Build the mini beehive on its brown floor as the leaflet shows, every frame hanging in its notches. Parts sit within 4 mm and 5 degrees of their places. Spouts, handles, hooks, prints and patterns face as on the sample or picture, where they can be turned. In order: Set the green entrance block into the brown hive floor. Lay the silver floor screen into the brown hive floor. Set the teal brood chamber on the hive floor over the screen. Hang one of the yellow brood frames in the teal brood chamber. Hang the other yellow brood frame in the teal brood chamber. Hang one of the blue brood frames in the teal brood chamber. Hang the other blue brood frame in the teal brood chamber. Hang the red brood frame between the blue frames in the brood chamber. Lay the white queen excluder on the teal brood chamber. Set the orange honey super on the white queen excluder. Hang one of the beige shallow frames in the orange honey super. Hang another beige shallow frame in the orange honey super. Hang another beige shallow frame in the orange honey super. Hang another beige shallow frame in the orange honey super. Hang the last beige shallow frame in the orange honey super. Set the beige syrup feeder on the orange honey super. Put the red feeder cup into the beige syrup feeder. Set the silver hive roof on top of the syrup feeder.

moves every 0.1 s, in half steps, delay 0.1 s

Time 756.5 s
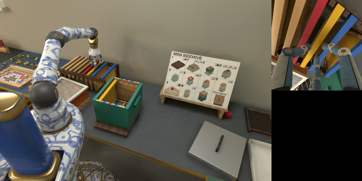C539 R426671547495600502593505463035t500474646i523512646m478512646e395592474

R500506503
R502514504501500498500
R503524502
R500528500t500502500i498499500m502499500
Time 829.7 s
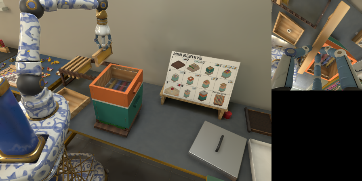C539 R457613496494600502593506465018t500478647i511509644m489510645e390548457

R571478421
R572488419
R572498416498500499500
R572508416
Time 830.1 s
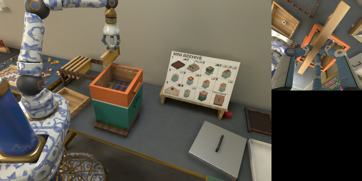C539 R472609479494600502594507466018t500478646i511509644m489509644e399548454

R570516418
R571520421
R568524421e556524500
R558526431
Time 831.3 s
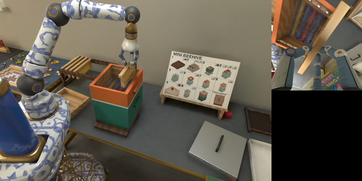C539 R494618452493600502594508465018t500478646i511509644m489509644e417555452

R491526506504502511500
R496536502i496495498m505495497
R500558500502500501500
R500574500
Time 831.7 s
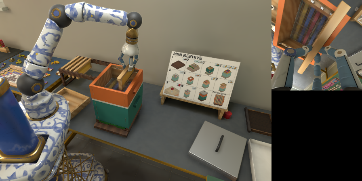C539 R492626453488599505593513465018t500478646i511509644m489510644e419556453

R500570500
R500552500
R498536499
R498526499t500507498i496496498m503495498
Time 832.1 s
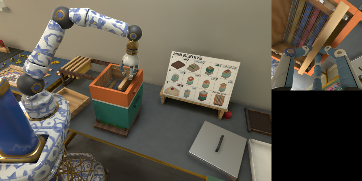C539 R492638453488599505593513465018t500478646i511509644m489510644e420558455

R500514500t500502499i499499499m501498499
R500506500t500499500i501500500m499500500
R500502500t500499500i502501500m499501500
R499500502500500497500t500498500i502501500m498501500
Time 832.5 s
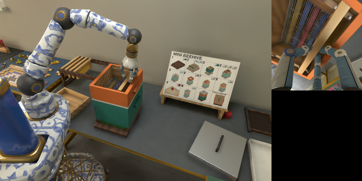C539 R492641453488599505593513465020t500477647i512510644m488510645e421559456

R497498500495500486500t500498500i503501500m498501500
R494492501489500474500m498501500
R492490501489498469500i503501500m497501500e432472513
R493490502488498466500t500501500m497501501
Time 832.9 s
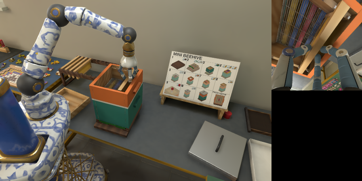C539 R492640453503600499594497465025t500475647i515511644m486511645e411555457

R496490502488500466500
R494490501489500469500i503501501m497501501
R501494498492500481500i504500502m496500501
R508498496m496500501
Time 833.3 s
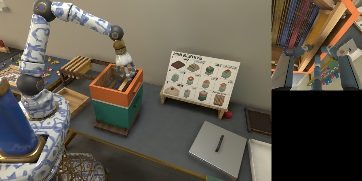C539 R491638453523597492591476466027t500476647i517512645m483512645e401551458

R514502495i503500501
R511502496
R507500498m499500500
Rm499500500
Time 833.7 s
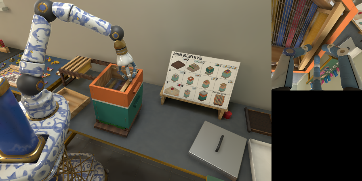C539 R494638452524597491591475466031t500476647i520512646m480512646e401552459

hold
hold
hold
R497488500
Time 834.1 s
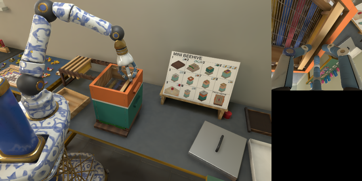C539 R494638452524597491591475466032t500476647i521512646m480512646e402552459

R497472500498500499500
R494454505
R487444513500500500500t500499499i502501500m498501500
R466448534500500503500t500499499
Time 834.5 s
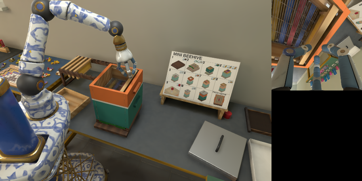C539 R493631453525597491591474467032t500476647i521512646m480512646e399550458

R443462557502500504500t500499500
R430478575502500504500
R428492578502502507500e451500511
R428502578501502508500
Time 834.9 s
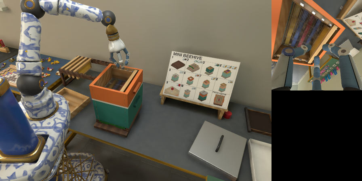C539 R479624467521597492591477466035t500475647i522513646m478513646e387548457

R428508578502500507500
R428512578504500508500
R429518577504500508500
R429524577502500507500
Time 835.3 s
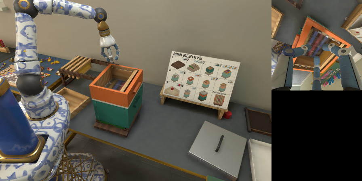C539 R466626482517598494592482465035t500475647i522513646m478513646e381548459

R429526577502500507500
R431530573504500508500
R431536573504502508500
R433540572502502507500e474526531
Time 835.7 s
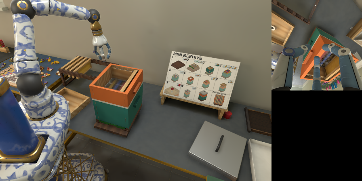C539 R451632499512599495593487465035t500475647i522513646m478513646e374551463

R434542573502500507500e474528533
R434542573504500508500e480528530
R435542571504500508500
R434542573505500506500
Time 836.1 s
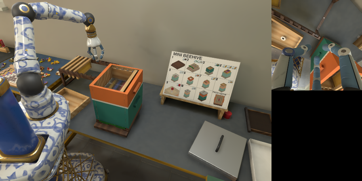C539 R437641514508600497593492464035t500475647i522513646m478513646e369557469

R433540575504500505500
R433540572502500507500
R434540570504500508500
R435540571505500506500
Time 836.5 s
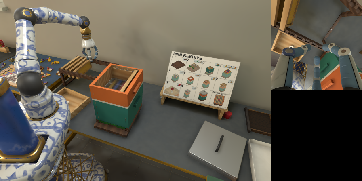C539 R422650530503600498593496464035t500475647i522513646m478513646e365564476

R435540571505500506500
R435544571504502508500
R438546571504502508500
R442552566504500505500e492554534
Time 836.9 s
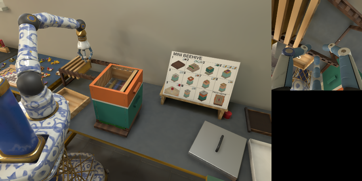C539 R407660548498600500593502463035t500475647i522513646m478513646e363575484

R447556560504500505500e493554530
R464550540e496542522
R484538521
R497520508
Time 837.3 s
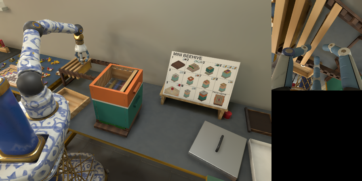C539 R399670557496600501593504463035t500475647i522513646m478513646e362584489

hold
R500500500
hold
R500500500
R502504501503500500500
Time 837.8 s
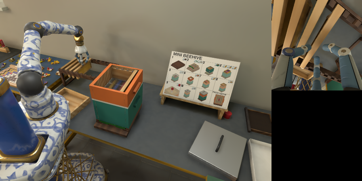C539 R398672558496600502593505463035t500475647i522513646m478513646e362585489

R502510501
R502520501
R500528500t500503500i498499500m502499500
R500522500t500505500i496498500m504498500
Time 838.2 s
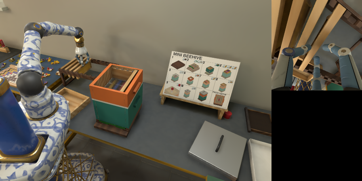C539 R399675558496600503593505463035t500475647i522513646m478513646e362586490

R500510500t500505500
Rt500505500i496498500m504498500
Rt500500499i496497500m504497500
Rt500499499i501500500m504497500
Rt500502499i499499499m501499499
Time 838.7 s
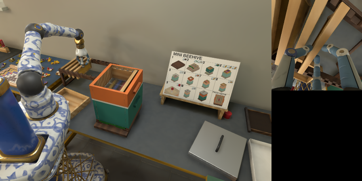C539 R399677558496600503593505463027t500478647i518511647m482511647e362588490

Rt500507498i496497498m503497498
Rt500510497i491494496m508495496
Rt500511496i489493495m510493495
hold
Ri493494496m507493496
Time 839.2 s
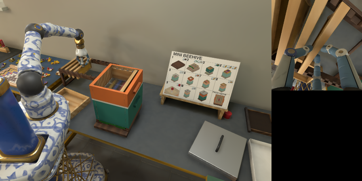C539 R398677558496600503593505463022t500479646i515511645m485511646e362588490

Ri496494497m505493496
hold
R501496498
R501484498
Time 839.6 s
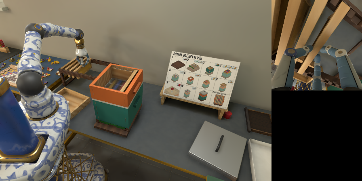C539 R398677558496600503593505463020t500479647i513510645m487510645e362588490

R501466498499500502500i497493498m503493498
R501438498
R502412497i494494497m506494497
R501398498
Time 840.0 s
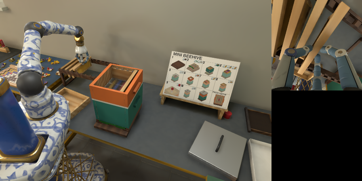C539 R399670558495600502593505463020t500479647i513510645m487510645e362584489

R506400492e504464478
R523412470e503456472
R537422448e505446464
R551434430500498500500e507440458
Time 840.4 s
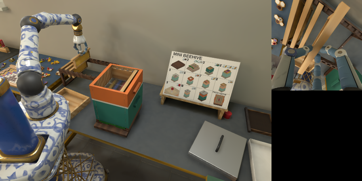C539 R401650555495600503593505463019t500479647i513510645m487510645e363575483

R557444423e508442456
R559450417e512446454
R562454416e517452455
R563454415e520456457
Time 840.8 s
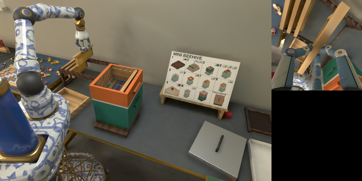C539 R413636536495600503593506464019t500479647i513510645m488510645e366559471

R564454416497498500500
R563456417
R563456417
R564456416
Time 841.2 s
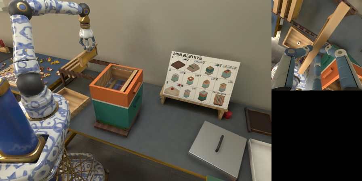C539 R426627519494600503593507464019t500479647i513510645m488510645e371551461

R566456414
R566458414
R564464413e524480465
R561470411
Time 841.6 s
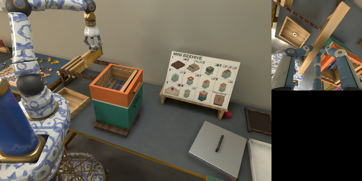C539 R440618500494600503593507465019t500479647i513510645m488510645e377545452

R560474408498498499500
R560480405
R559488404
R555500409
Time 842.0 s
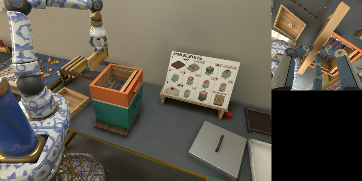C539 R450613483494600503594507466019t500479647i513510645m488510645e381542445

R549512416
R535524441
R519530469
R507520490
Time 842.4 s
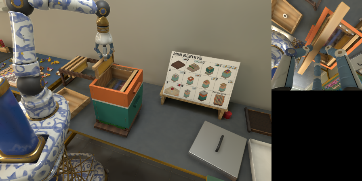C539 R460616465494600503594507466019t500479647i513510645m488510645e387541441

R501506498
hold
hold
R507504498502500504500
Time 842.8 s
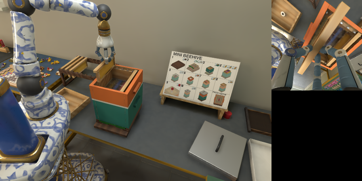C539 R461618464494600503594506466019t500479647i513510645m488510645e387541442

R514508495504500505500
R511520499504500505500
R503534500
R500558500
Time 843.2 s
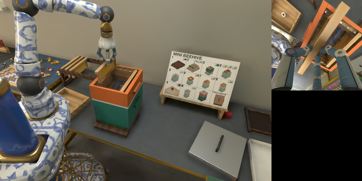C539 R463620464491600505593510466019t500479647i513510645m488510645e390542445

R500574500e508514532
R500570500
R500552500
R500536500
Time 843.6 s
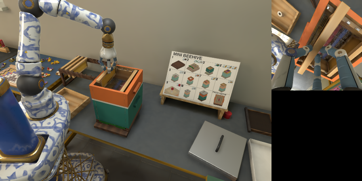C539 R463634464491599505593510466019t500479647i513510645m488510645e392545451

R500526500t500508497i496496497m504496497
R500514500t500503499i499499499m501498499
R500506500t500499500i501500500m499500500
Rt500499500i502500500m499500500
